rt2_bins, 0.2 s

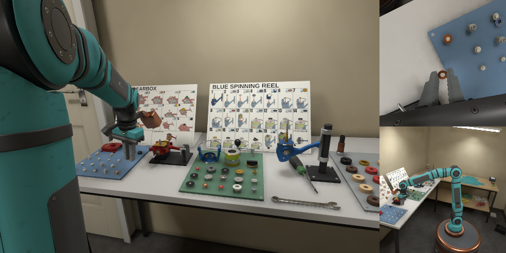R 648 267 51, 2 12 -99, 15 98 12, 15. Base. Camera -18 -216 430, 89 31 -33, 31 -95 -7

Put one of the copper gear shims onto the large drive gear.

0 156 109 145 123 129 90 223 128 128 128
